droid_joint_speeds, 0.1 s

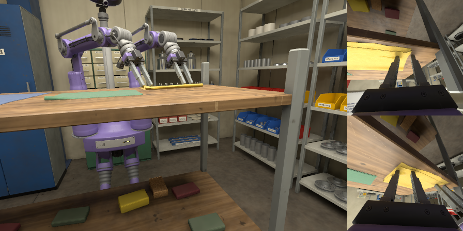R joints -39 -2 81 -9 49 8, 428 151 1167, 49 32 -81, -55 84 0, 31. L joints 21 -18 78 4 48 -2, 415 332 1167, 54 19 -82, -34 94 0, 31. Torso joints 295. Camera 1154 38 1203, -93 29 -23, 30 95 -2

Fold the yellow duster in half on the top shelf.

[0.14, 0.04, -0.32, 0.35, -0.09, -0.52, 0.61, -0.09, 0.01, -0.31, -0.09, -0.01, 0.13, 0.61, 0.001]
